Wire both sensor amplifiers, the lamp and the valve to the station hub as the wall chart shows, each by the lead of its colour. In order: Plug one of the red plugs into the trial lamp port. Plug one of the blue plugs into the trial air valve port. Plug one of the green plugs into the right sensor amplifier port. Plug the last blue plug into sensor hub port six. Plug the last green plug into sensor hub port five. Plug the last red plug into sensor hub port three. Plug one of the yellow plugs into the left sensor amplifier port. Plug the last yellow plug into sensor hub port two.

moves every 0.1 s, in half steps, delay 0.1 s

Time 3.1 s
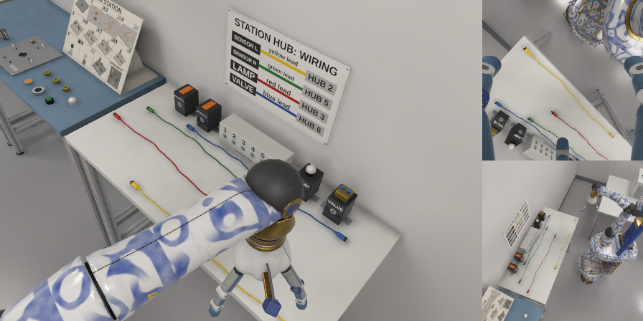C547 R514656323499600500409500540142t500418647i571541647m429541647e449605277

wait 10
R500498500t500506500i495497500m505497500
R500496500t500512500i490494500m510494500
Ri490494500m510494500
Rt500509499i491495499m509495499
Rt500506500i491495500m509495500
Rt500506500i490495500m510495500
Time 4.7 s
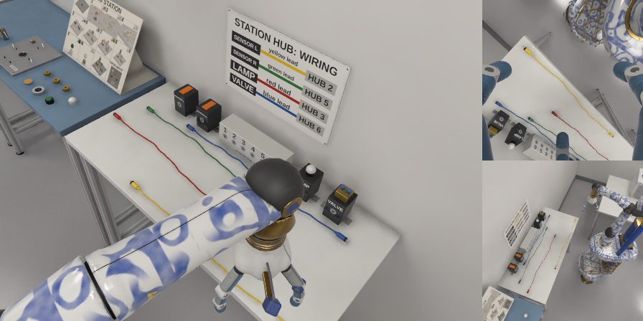C547 R514655323500600500409500540122t500430647i560534647m440534647e449605277

Rt500506500i490494500m510494500
Rt500507500i490494500m510494500
Rt500507500i490494500m510494500
Rt500508500i490494500m510494500 B501501499
Rt500508500i490494496m510494496 B503507496
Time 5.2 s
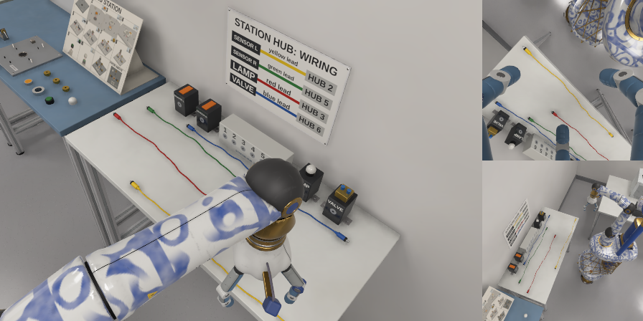C547 R514655323499600500409500540094t500440647i546526647m454526647e449605277

Rt500509500i490494492m510494492 B508516490
Rt500509500i490494489m510494489 B513526484
Rt500509498i490494489m510494489 B518535478
Rt500511493i490494493m510494493 B522543473
Rt500512489i491495496m509495496 B526549468
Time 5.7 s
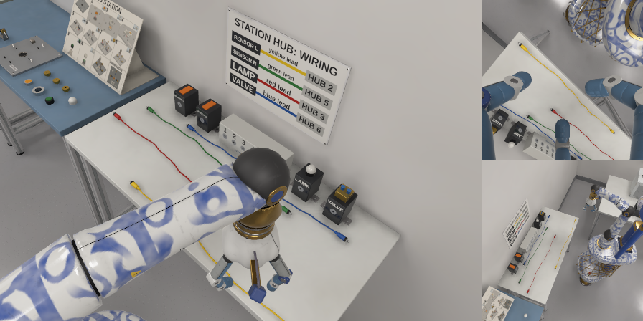C547 R509655329499600500410499544060t500454646i530517636m470517636e442605286

Rt500513488i493496499m507496499 B529555464
Rt500511492 B531559462
Rt500509496 B532561461
Rt500506499 B533561461
Rt500505500 B532559462
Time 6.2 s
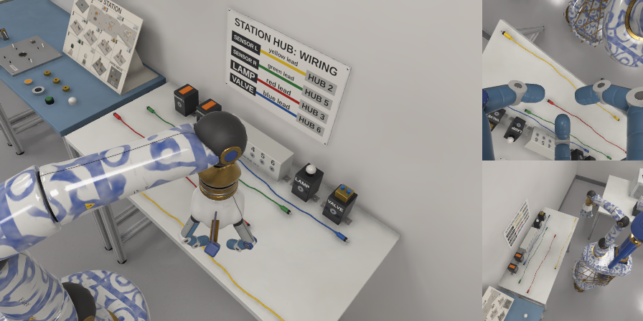C547 R496655346500600500417500556034t500472633i520511633m480511633e423605312

Rt500495502i496498498m504498498 B530556464
Rt500503500i500500499m500500499 B527551467
Ri500501500m499500500 B523545472
Ri502501501m498501501 B518537477
Rt500502499 B514528483
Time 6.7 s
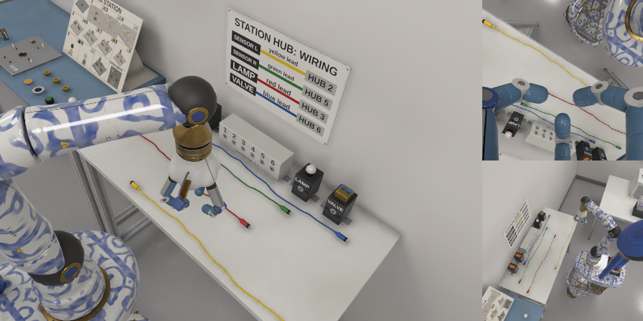C547 R485655365500600500424500566029t500475633i519511632m481511632e409605340

B509517489
B504507495
hold
hold
hold
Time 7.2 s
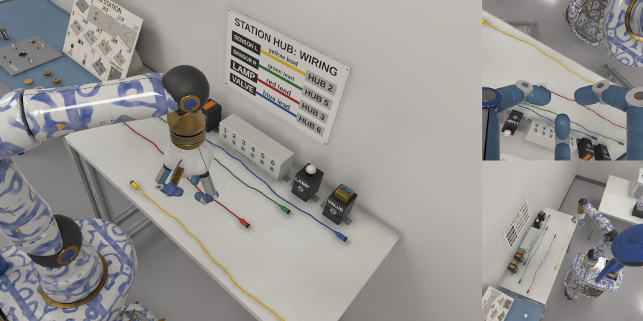C547 R483655370500600500427500568029t500478632i520511633m480511633e406605348

hold
R502502504501502498500
R509510519505506496500
R518520537511510495500
R525530557517516493500
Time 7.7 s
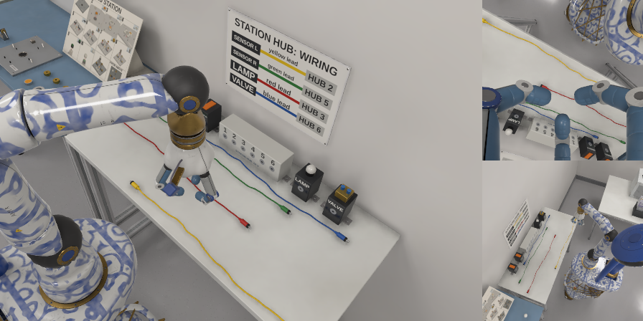C547 R483656372501600502428499570029t500478632i520511633m480511633e406605348

R533540575526526491500e507498522
R538546591531534490500e507496527
R546552601537544492500e512498528
R551558608545556495500e516498526
R558562605551568497500e519500526
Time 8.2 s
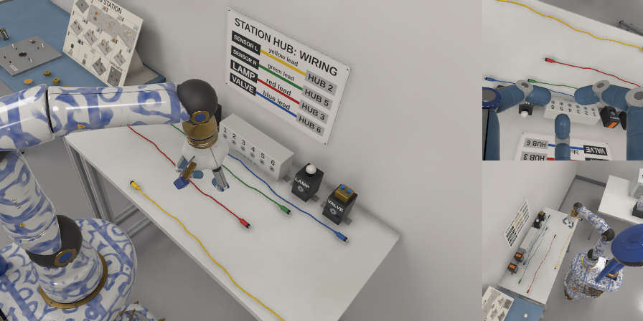C547 R493667393510597523448486584029t500477632i520511633m480511633e409604354

R563564594553580501500e521500525
R571568573555592505500e526500526
R576574545557604509500
R576582507555616512500
R568592470551624514500
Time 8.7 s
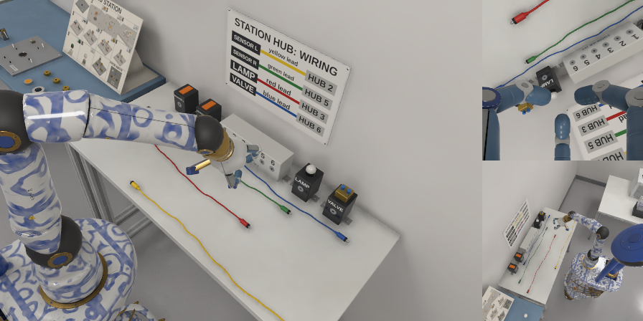C547 R511684415535581547517445582029t500477632i520511633m480511633e417604362

R559596439547630517500e543508516
R550590430548634515500e553510516
R549574449552636510500e564516524
R543558489557632506500e574524538
R528554520557626506500
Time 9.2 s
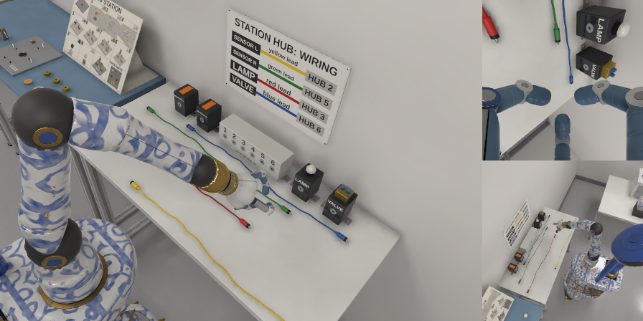C547 R528706402567572519574434489029t500477632i520511633m480511633e430607367

R507552539554616504500
R480556545545606505500
R458558541535596506500
R443558535525584506500
R437552529518572506500
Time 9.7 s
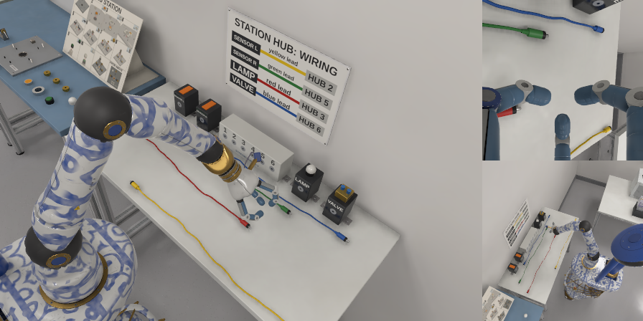C547 R527721409563576481519461410029t500477632i520511633m480511633e446616381

R441542524513558507500
R450532518507544505500
R463522513502530504500
R481512506500516503500
R494504501
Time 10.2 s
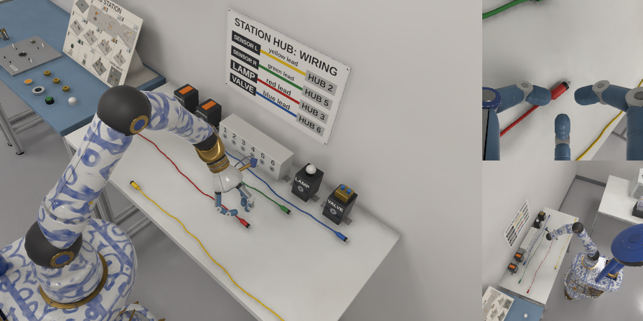C547 R513731414546580462475470408029t500477632i520511633m480511633e451623392

R498500499
hold
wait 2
R501502498
R503504495
R506506495
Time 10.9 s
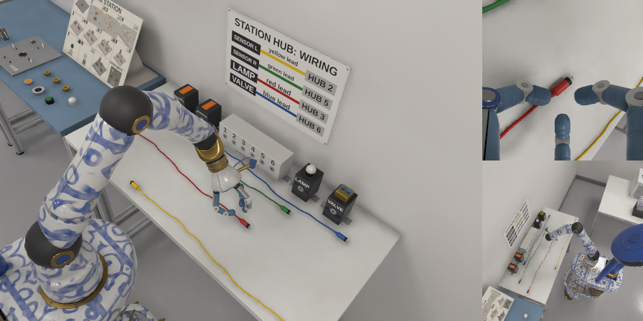C547 R512732414544581461473470408029t500477632i520511633m480511633e452623392

R506506495
R506508492
R506508492
R506508492502502501500
R505506493
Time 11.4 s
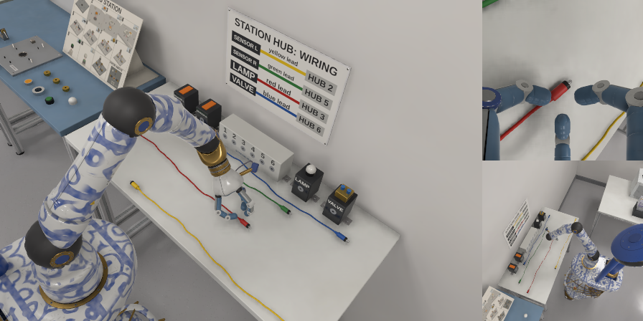C547 R514734412544581461473470408029t500477632i520511633m480511633e453624392

R505506493
R505508493
R507508493
R507508493
R505508493
